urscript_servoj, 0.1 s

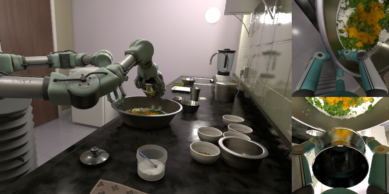R joints 82 16 -46 58 -130 83 79, 753 -49 193, 51 59 -62, -45 80 39, 110, tips 0 -62 147, 54 32 147, -55 33 147. L joints 93 21 -87 83 -120 88 -9, 617 32 69, 25 -26 -93, 66 -66 36, 0, tips 0 9 145, 6 -4 142, -5 -4 142. Torso joints 245. Camera 329 -873 341, 42 87 -24, 90 -43 4
servoj([1.4363, 0.2737, -0.8051, 1.0097, -2.2765, 1.4466, 1.3735]) # right
rq_move(57) # right
set_thumb([0.000, -0.062, 0.147]) # right
set_index([0.054, 0.032, 0.147]) # right
set_middle([-0.055, 0.033, 0.147]) # right
servoj([1.6194, 0.3716, -1.5101, 1.4400, -2.0958, 1.5386, -0.1526]) # left
rq_move(255) # left
set_thumb([0.000, 0.009, 0.145]) # left
set_index([0.006, -0.004, 0.142]) # left
set_middle([-0.005, -0.004, 0.142]) # left
set_torso([0.245])

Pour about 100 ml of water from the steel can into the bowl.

servoj([1.3421, 0.3031, -0.7402, 1.1125, -2.2741, 1.3465, 1.4137]) # right
rq_move(83) # right
set_thumb([0.000, -0.027, 0.143]) # right
set_index([0.005, 0.009, 0.136]) # right
set_middle([-0.007, 0.006, 0.136]) # right
servoj([1.6295, 0.3566, -1.5225, 1.4190, -2.0885, 1.5586, -0.1699]) # left
rq_move(207) # left
set_thumb([0.000, -0.026, 0.116]) # left
set_index([-0.008, 0.018, 0.127]) # left
set_middle([0.006, 0.018, 0.129]) # left
